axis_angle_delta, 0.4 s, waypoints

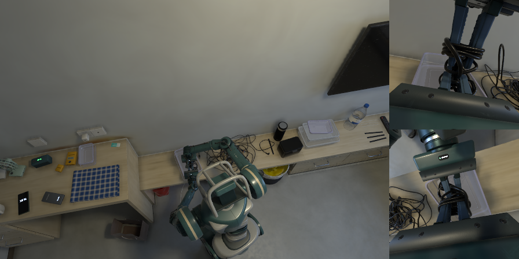R 510 -30 145, -1 0 -100, 41 91 0, 15. L 524 -35 103, 91 -41 -10, -41 -91 -1, 14. Base. Camera -240 236 1998, 46 -21 -86, -52 -85 -7

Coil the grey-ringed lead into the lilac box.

right position: 0.1 -0.1 0.1; rotation: -0.99 -0.09 0.13 0.4; gripper: 0.7
left position: 0.0 0.1 0.0; rotation: -0.96 0.26 -0.12 0.5; gripper: 6.5
